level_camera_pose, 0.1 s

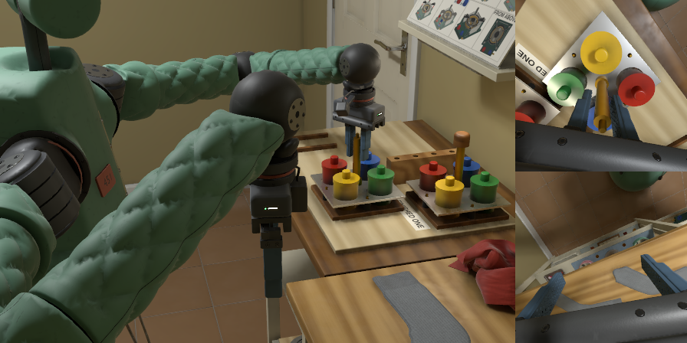R 1 479 756, 0 100 0, -1 0 100, 110. L 205 630 1438, 0 100 0, -71 0 71, 27. Base. Camera 1603, -1 42 91, 100 4 0
R500620439500600500499500600110 L551657610500600500429500571027 B500500500

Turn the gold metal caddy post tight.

L551657610499600499404500530027
